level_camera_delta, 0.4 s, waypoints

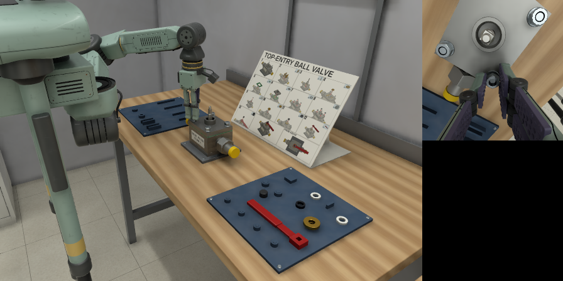R -57 418 1013, 0 100 0, -42 0 -91, 16. Base. Camera 534, 0 46 89, 100 0 0

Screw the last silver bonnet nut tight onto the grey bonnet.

R499500498500607500498 B500500500
